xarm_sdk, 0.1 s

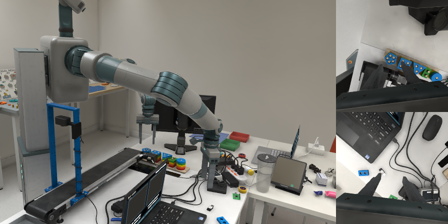R 505 -575 115, 0 0 -100, 40 92 0, 78. L 484 -58 119, 1 0 -100, 85 -53 1, 65. Base. Camera -286 -1400 732, 54 80 -26, 84 -55 5
right.set_servo_cartesian([504.7, -575.3, 114.7, 179.8, -0.1, 156.4])
right.set_gripper_position(515)
left.set_servo_cartesian([484.0, -58.3, 118.7, 179.7, -0.2, 58.0])
left.set_gripper_position(431)
base.move(0.0, 0.0, 0.0)

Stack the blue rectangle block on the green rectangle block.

right.set_servo_cartesian([491.6, -641.5, 114.1, 180.1, 0.1, 163.4])
left.set_servo_cartesian([484.1, -58.4, 118.6, 179.7, -0.2, 58.0])
base.move(0.0, -0.2, 0.0)
